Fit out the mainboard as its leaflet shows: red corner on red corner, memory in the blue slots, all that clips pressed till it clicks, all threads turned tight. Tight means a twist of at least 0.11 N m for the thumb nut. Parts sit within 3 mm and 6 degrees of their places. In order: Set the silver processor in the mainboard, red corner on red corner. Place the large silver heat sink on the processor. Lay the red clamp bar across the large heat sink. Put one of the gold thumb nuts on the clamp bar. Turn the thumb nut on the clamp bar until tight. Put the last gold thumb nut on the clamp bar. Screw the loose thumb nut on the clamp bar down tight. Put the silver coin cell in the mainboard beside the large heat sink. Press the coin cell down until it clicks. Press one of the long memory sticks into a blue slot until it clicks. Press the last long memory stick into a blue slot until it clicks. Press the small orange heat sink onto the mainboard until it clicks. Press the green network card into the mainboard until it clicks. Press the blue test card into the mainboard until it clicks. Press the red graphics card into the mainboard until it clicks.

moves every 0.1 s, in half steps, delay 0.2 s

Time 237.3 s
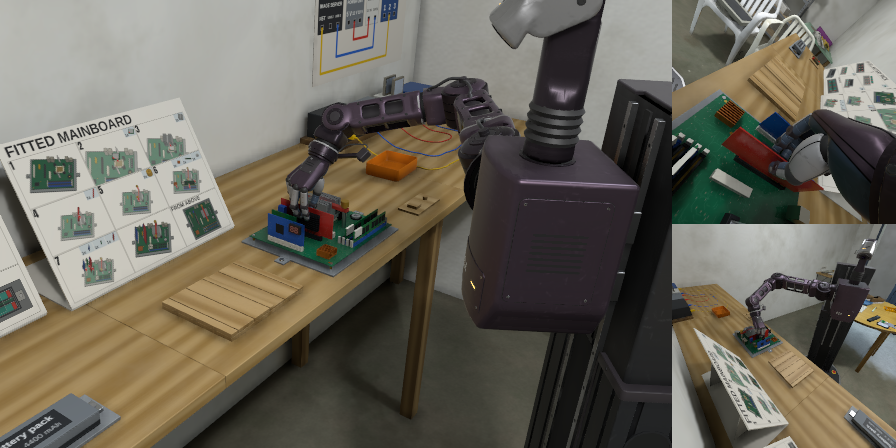C526 R493643555494600504438500422007t513527605i520545605m505547605r492536547l482535544e569581556

R498516498498500498500t505531484i496482490m499486492
R500520500t505530485i497481490r500500499
R498522502t507530485i499482491l500500499
Rm503487493
R497514504t505532484i497485493r499501499
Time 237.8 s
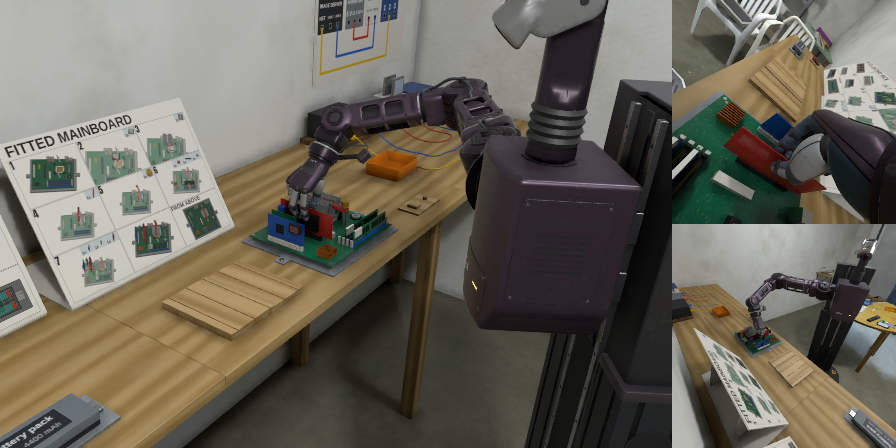C526 R493644555495600503438499422004t511528604i519544605m501546604r492536548l482535544e568582556

R498508500
R500500498
R500492498
R498490498
hold
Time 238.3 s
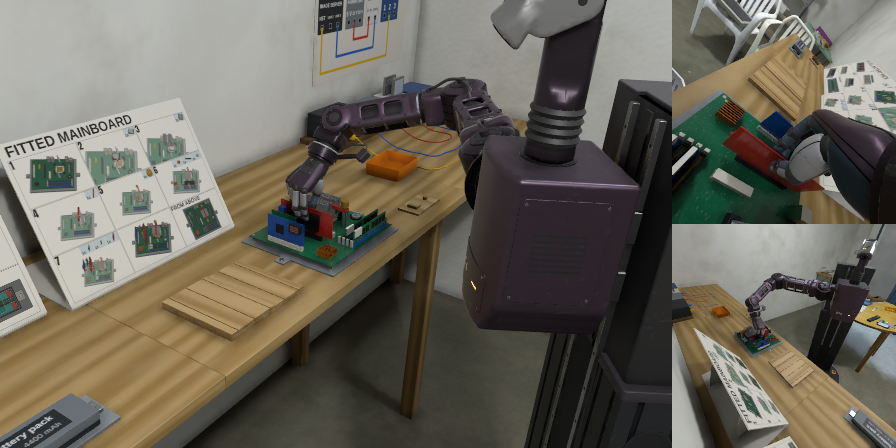C526 R493643556496600503438500422005t513528604i519545605m508546604r491536547l481535543e568582556

hold
Rm496486492
hold
Rt503524490i498487495m497488494
Rt501509497i500496498m499496498
Rt500499500i500501500m501501500
Rt499497500i499503500m500503500
Rt499496500i499505500m501505500
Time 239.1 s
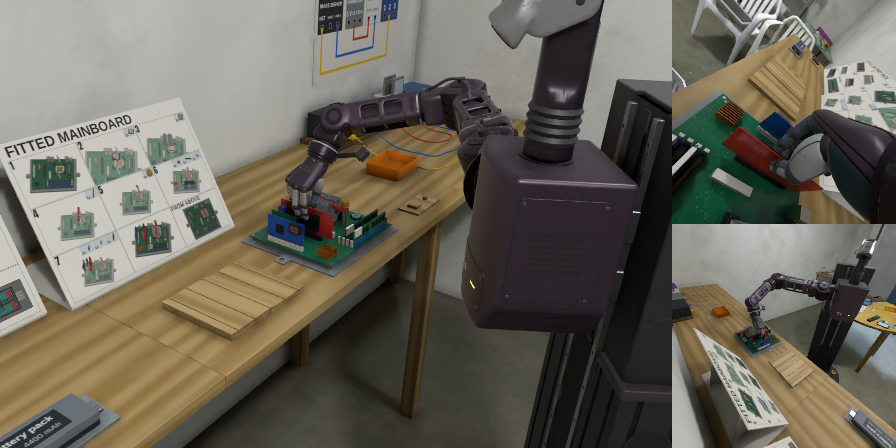C526 R493643556495600503438500422007t513526605i520546606m508547605r491536547l481535543e568581556

Rt500495500i500510500m500508500r500499503l500500502
Rt500497500i501507500m499506500l500499503
Rt500501500m498503500r500498506l501498505
R503496496r500500503l501499503
R503476496m498500500r500501503l500500503
